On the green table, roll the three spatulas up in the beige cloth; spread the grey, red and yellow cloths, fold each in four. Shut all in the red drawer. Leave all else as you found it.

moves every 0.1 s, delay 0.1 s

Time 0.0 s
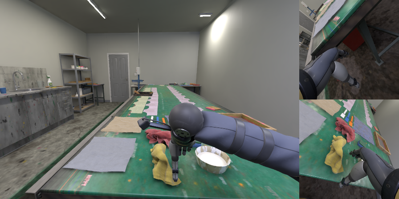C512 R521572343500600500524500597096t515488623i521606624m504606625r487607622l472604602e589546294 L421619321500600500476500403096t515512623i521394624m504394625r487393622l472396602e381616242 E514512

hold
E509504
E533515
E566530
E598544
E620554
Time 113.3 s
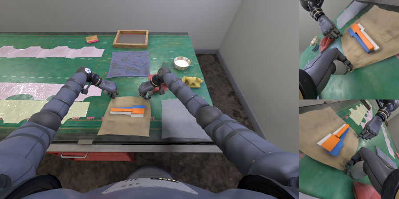C555 R493661368501600500400501500000t515531624i518545623m506543572r490540563l479539557e555605304 L440661370500600501400500500000t514459625i518450625m506457572r490460564l479461558e407601297 E500555

R500503500m500500497l501501498 Lm500500497r500500497l501500497
Rt501514496i502491496m500500497r500500497l500500498 Lm500500497r500500497
Rm500500497l500500498 Lm500500497r500500497l500500498
Rm500500497r500501497l500500498 Lm500500497l500500498
Rm500500497l500501498 Lm500500497r500499498l500499498
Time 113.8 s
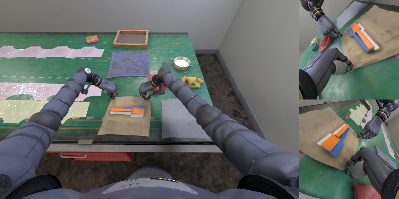C555 R493661368500600500400500500000t515536623i521542623m506544567r490539559l479540553e555605304 L440661370500600501400500500000t514458625i520450625m506457567r491460559l479461554e407601297 E500555

Rm500500497 Lm500500497
Rm500501498r500501499l500501499 Lm500499498r499499498l500499499
R500500501501500500500m500501498l500501499 L502501500501501499500r499499499l500499499
R500498500502500500500m500501499r500501499 L502499499502501499500m500499499
R500495498503500500500r499501499 L501496498503500500500m500499499r500499499l500499499
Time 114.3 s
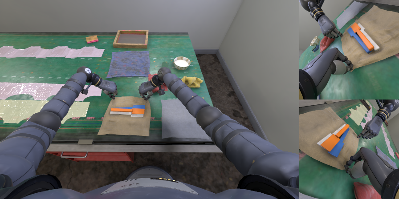C555 R493661368501600501400501500000t513537622i521543623m506544563r490541557l478541552e555605303 L441661370500600501400500500000t514458625i520450625m506456563r490459557l479460552e407601297 E500555

R501492497504500501500r499501499 L501493496504500500500r500499499
R501491497504500501500t504508498r499502499 L500491496504500500500r500499499
R501491497504500500500 L500491496504500500500r500499499
R501492497504501500500t503498502i496506502m500499508r500498507l501498506 L500492497504500500500t503483494
R500495498503500500500t502501502i495508502m500499512r501497510l501497509 L500496498
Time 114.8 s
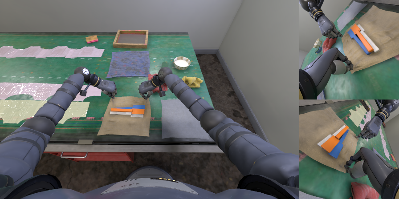C555 R493657367500600508400500500000t512538622i522543623m506545563r490543556l478542551e560608301 L441657368500600508400500500000t513457625i520450625m506455563r490458556l478459551e402603292 E500555

R500498499501500500500t503502502i496506502 Lt502496499i497501499r500499500
Rt502504501r500500504 Lt502498499m500501504r500501504l500501503
Rt502506500m500500501 L500500500t503492497i499508497m500501506r500502505l501501505
Rt501506498i500495498m500500499 Li501510497m500500502r500500501l500500501
Rt502511496i502489496m500500497r500500498l500500498 Lt502494498i501506498r500499499
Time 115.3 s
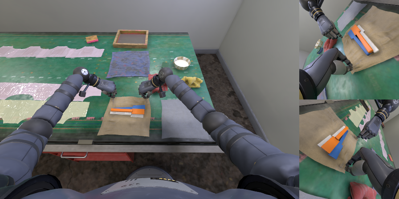C555 R493656366500599510400500501000t514540625i517552626m506544575r490540566l479539560e561609299 L441656368500600510400500500000t513458625i517448626m506456567r490459560l479460554e401603290 E500555

Rt501505498i501494498r500500497l501500497 Lt502496499i500504499m500500501r499500500l501500500
Rm500500497r500500497 Lt502498499i500501500m500501503r500501503l501501503
Ri500496499m500500497r500500497l500500498 Lt502498499i500498500m500501505r500501505l501501504
Rm500500497r500501498l500501498 Lt502495498i501502499m500500504r500501504l500501504
Rt501504499r500501498 Lt502494498i501505499m500500502r500500502l500500501
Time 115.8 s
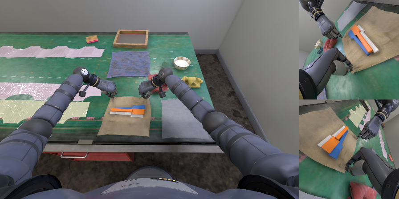C555 R493656366500599510400500501000t514540624i517551626m506544570r490540562l479539557e561609299 L441656368500600510400500500000t513460625i517448626m506456569r490459561l479460556e401603290 E500555

Rl500501499 Li500502499
Rt501504498 Lt501505501i499491502m500500507
Ri501498499 Lt500523503i500476503m499493529
Ri501497499 Lt498544501i504461502m499469548r500501501l500501501
Ri501498499 Lt501541499i505457497m501444543r500500502l500500502
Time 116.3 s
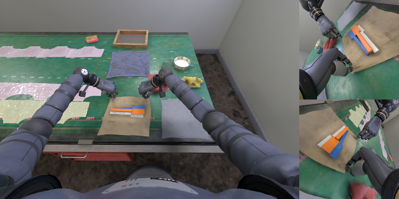C555 R493656366500599510400500501000t514539624i517550625m506544569r490541561l478540555e561609299 L441656368500600510400500500003t514465626i517438628m505457582r490459563l479460557e401603290 E500555

Rt501505499i500499500m500500501r500500501 Lt502531496i503476497m501452523l500500502
Lt502517496i503489497r500500502
Rt501505499i500500499l500500501 Li503493498m500485500
Rt501505498 Ll501501501
Ri500500499 Lt500501500i501494498
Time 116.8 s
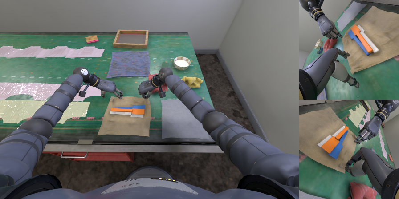C555 R493656366500599510400500501000t514539624i517550625m506544569r490541561l478540555e561609299 L441656368500600510400500500096t515512623i523400626m506400626r490460566l478460559e401603290 E500555

Rt500496501i499511503m500499507l501500500
Rt500477503i499532504m499505529r500500501
Rt499466502i503548501m499529548r500500502l501499501
Rt501460499i505541498m498552545l500499502
Rt501471497i506529495m500554525r500500502l500499503
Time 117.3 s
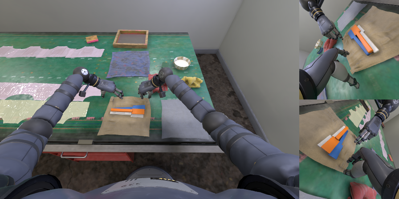C555 R493656366500599510400500501029t514519627i517577629m505549601r490541563l479540556e561609299 L441656368500600510400500500096t515513623i524394624m506393625r490460566l479461560e401603290 E500555

Rt501481496i505515496m503535506r500500502l500500502
Ri503507498m502517500l500500502
Rr500500502l500500501
hold
R500499500500501500500t500511502i500494502m500493500 L500499500500499500500t500492502i500509502m500506500
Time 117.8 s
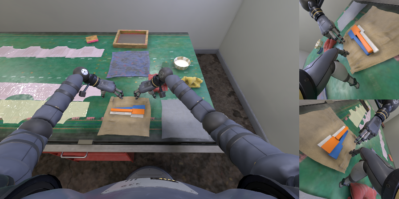C555 R493656366500599510400500501096t515488623i524607624m506606625r490541565l479539560e561609299 L441656368500600510400500500096t515513623i524394624m506393625r490460566l479461560e401603290 E500555

R500497500499504500500t500517502i500487502m500488500 L500497500499496500500t500486502i500515502m500512500
R500495499498508500500t500515501m500488500 L500495499498492500500t500486501i500514501m500512500
R500494499497512500500t500510500i500490500m500488500 L501494499497488500500i500509499m500512500
R500493499497514501500t500510500i500492499m500488500 L500493499497486500500t500495500i500509499m500512500
R501493499497515501500t500506500i500491499m500488500 L500492499497485499500i500510500m500512500
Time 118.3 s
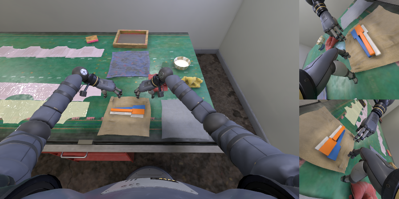C555 R493654366501600507401500512073t515505625i524593626m506592625r490541566l479539560e562609298 L441655367499600507401500489075t515498626i523410626m506407625r490460566l479461560e400604288 E500555

R501494499497515500500t500505500i500490500m500489500 L500494498497485499500t500498498i500505500m500511500
R500495499497515500500t500503500i500495500m500495500 L501495499498485499500t500492499i500505500m500505500
R500496499498515501500i500495500m500497500 L500495499498485499500t500490500i500504500m500504500
R501497498499515501500t500503500i500496500 L500497498498485499500t500499500i500502500
R501498498499515501500t500503500 L501498499499485500500t500496500i500505500m500505499r500500498l500499498
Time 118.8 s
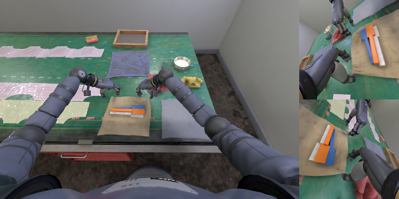C555 R493651365501600501408500540052t515513625i524581625m506579625r490541566l479539560e564612295 L441651367499600502408500461054t515489624i523421625m506421626r490460566l479461560e397605284 E500555

R500498499499515500500m500498500r500500499 L501499498499485500500t500496500i500501500m500501500r499500500l500499500
R499499498500515500500t500500499m500499500r500499500 L500499499500485500500
R499500498500515500500t500501500 L500500499500485500500m500498500r500500501l500500501
R500501498500515500500 L501501498500485500500
R500502498500515500500t500501500e501503495 L501502498500485500500t500499500
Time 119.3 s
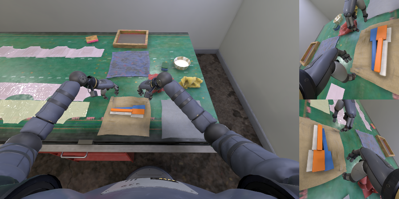C555 R493651364500600500426500567047t515515624i524577626m506577625r490540566l479539560e563617290 L441651366500600500425500434047t515485625i523423625m506423625r490460566l479460560e394608277 E500555

R500503498500515500500e504501498 L501502498500485500500
R501503498500515500500 L501503498500485500500
R500504497500515500500 L501505498500484500500
R499505498500515500500 L501505499500484500500
R499506498500515500500 L501505498500485500500
